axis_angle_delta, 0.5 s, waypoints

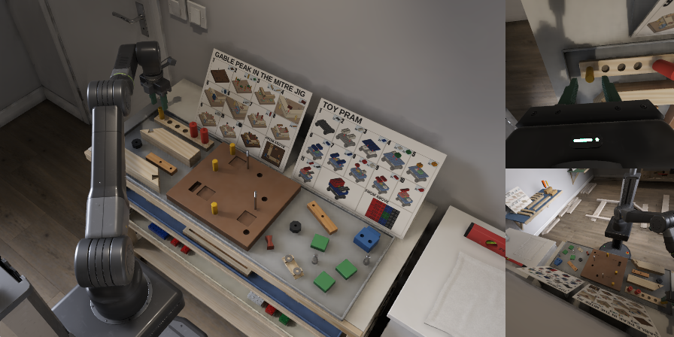R 668 443 97, 0 0 -100, -1 -100 0, 45. Base. Camera -173 -611 1226, 53 39 -75, 59 -80 0

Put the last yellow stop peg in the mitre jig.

position: 0.0 -0.1 -3.1
base: 0.0 0.0 0.0
